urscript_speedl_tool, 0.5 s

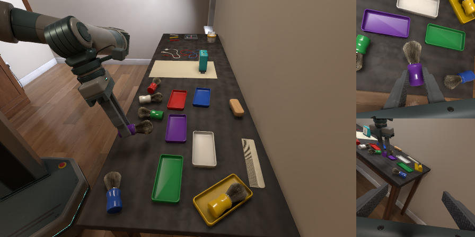R -455 245 -5, 88 31 36, 44 -23 -87, 128. L -155 352 370, 32 94 -13, 20 -20 -96, 32. Camera 439, 0 65 76, 100 1 0

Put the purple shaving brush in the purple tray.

speedl(in_tool([0.000, 0.000, 0.000, 0.00, 0.00, 0.00]), a=5) # right
rq_move(0) # right
speedl(in_tool([0.078, -0.008, 0.006, 0.21, 0.15, -0.64]), a=5) # left
rq_move(211) # left
